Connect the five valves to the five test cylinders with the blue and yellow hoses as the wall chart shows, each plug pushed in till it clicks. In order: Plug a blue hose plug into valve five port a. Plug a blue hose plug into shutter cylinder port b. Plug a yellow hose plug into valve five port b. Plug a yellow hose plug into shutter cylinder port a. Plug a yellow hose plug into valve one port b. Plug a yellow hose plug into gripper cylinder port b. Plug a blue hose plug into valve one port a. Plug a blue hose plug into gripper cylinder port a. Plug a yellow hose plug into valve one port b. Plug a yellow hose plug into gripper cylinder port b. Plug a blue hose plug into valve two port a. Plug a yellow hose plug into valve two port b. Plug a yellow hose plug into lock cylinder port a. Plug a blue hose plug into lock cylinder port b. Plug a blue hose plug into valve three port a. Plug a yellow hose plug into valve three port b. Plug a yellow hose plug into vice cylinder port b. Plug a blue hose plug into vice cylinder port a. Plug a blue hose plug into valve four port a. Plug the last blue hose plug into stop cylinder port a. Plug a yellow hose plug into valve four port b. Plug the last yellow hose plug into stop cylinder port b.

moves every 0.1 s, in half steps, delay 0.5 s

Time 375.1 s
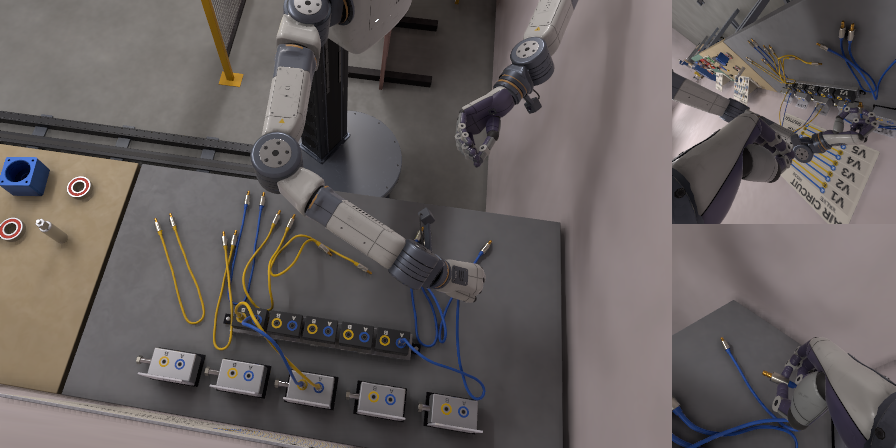C567 R559760324510599507599491488001t518534606i518556608m507545563r490543556l478542551e465712370 L563714372485497401586450489000t514454622i522449626m504451625r487449622l472447609e621691491

R459458442462496504500
R457466436462498504500
R451480432460498504500
R449490430460498504500
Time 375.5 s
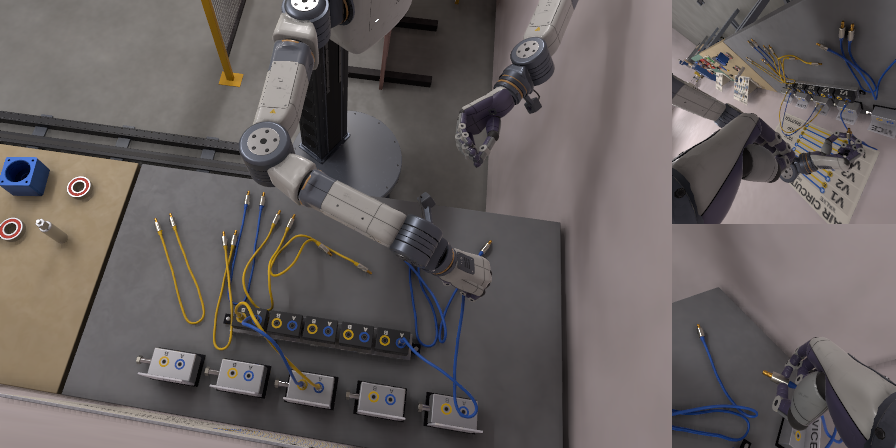C567 R556742316507598481599492492001t518534606i518556608m507545563r490543556l478542551e462705370 L563714372485497401586450489000t514454622i522449626m504451625r487449622l472447609e621691491

R447504430462498506500
R447512426462498506500
R444528422462496504500
R444538420462496504500e480518505
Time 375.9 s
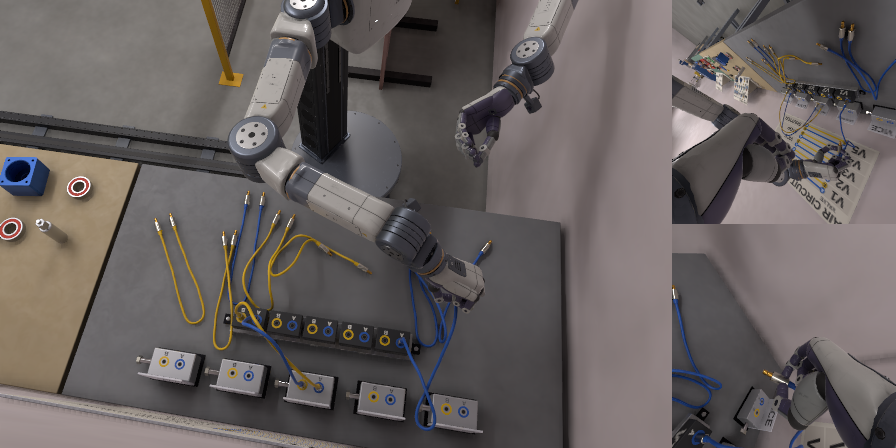C567 R549733304505590456600493496001t518534606i518556608m507545563r490543556l478542551e457703371 L563714372485497401586450489000t514454622i522449626m504451625r487449622l472447609e621691491

R448554424464498504500e492518502
R455566428466498504500
R465580438474498503500
R473586445482498503500
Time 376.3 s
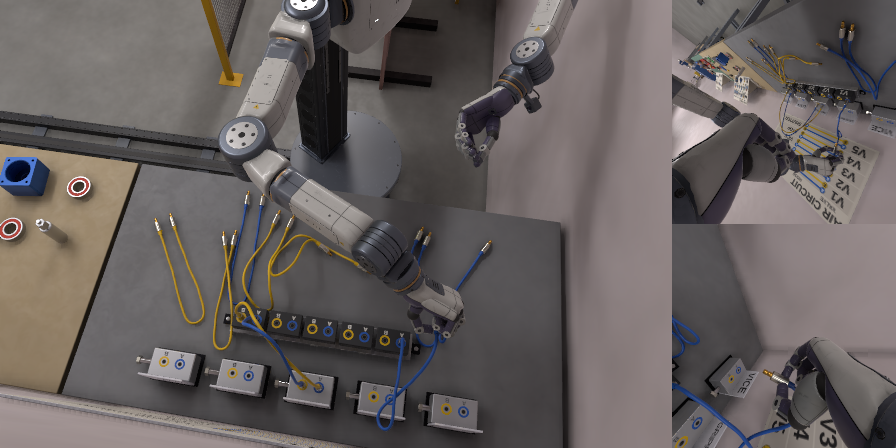C567 R538732288503575434600496500001t518534606i518556608m507545563r490543556l478542551e453705373 L563714372485497401586450489000t514454622i522449626m504451625r487449622l472447609e621691491

R482584459
R487580471496500500500
R493568482
R498556490
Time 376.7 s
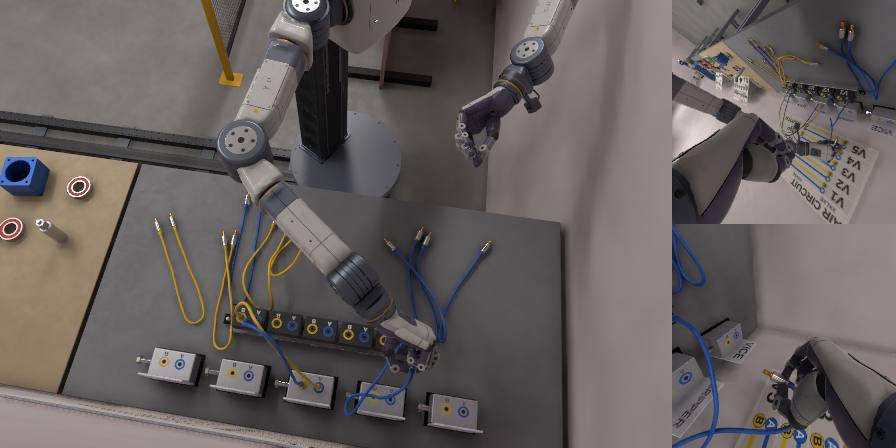C567 R527741272503556417600498503001t518534606i518556608m507545563r490543556l478542551e451709373 L563714372485497401586450489000t514454622i522449626m504451625r487449622l472447609e621691491

R500542496
R500530498
R498516500
hold
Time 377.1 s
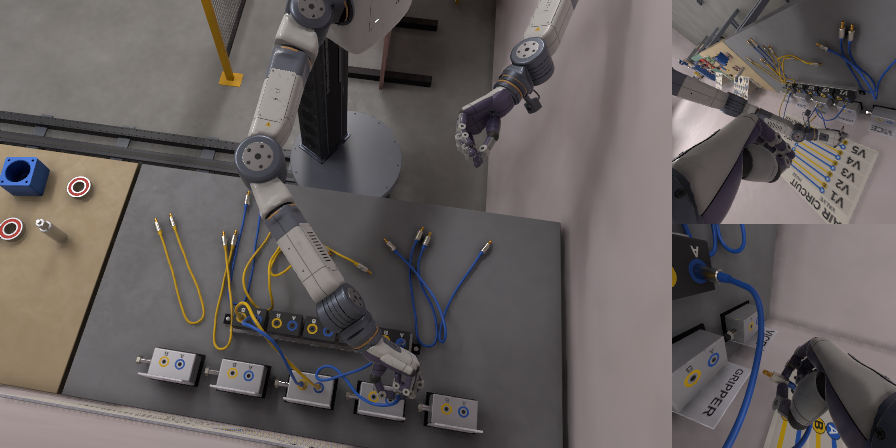C567 R523758263503550413600499504001t518534606i518556608m507545563r490543556l478542551e458720372 L563714372485497401586450489000t514454622i522449626m504451625r487449622l472447609e621691491

hold
R500498500
hold
R500508500t502520488i504480486
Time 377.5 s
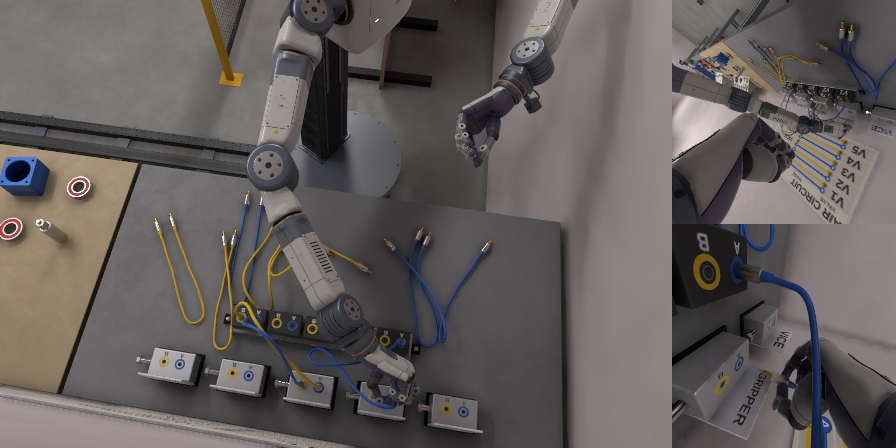C567 R523768261503549413600499503001t518534606i518556608m507545563r490543556l478542551e462727373 L563714372485497401586450489000t514454622i522449626m504451625r487449622l472447609e621691491

R500522498498500502500t502521487i505479485
R500534500
R500536502
R498530504
R498520504
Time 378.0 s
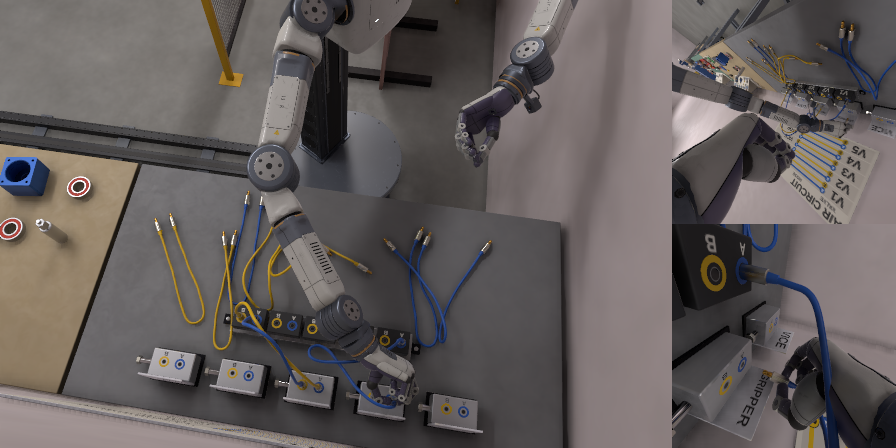C567 R522768261503549413600499503001t518534606i518556608m507545563r490543556l478542551e462727373 L563714372485497401586450489000t514454622i522449626m504451625r487449622l472447609e621691491

R500512506
R500508510500502500500
R501508512
R500512510
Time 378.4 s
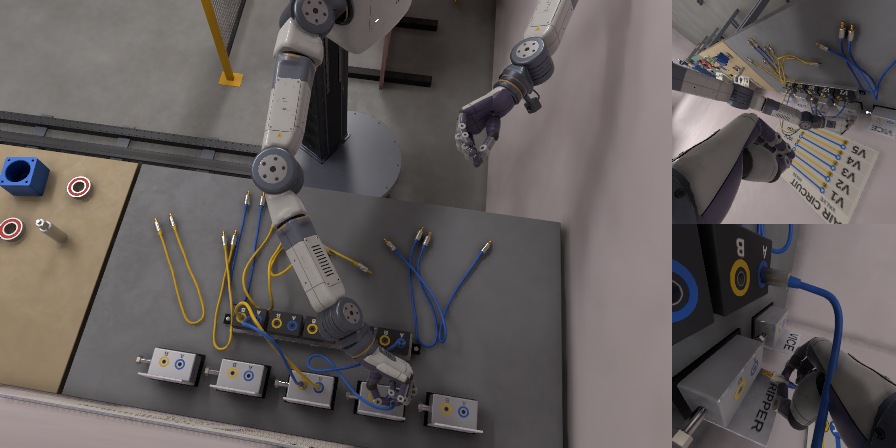C567 R522774261503548413600500503001t518534606i518556609m507545563r490543556l478542551e464731373 L563714372485497401586450489000t514454622i522449626m504451625r487449622l472447609e621691491

R500516506
R500520502
R498520500
R498522502
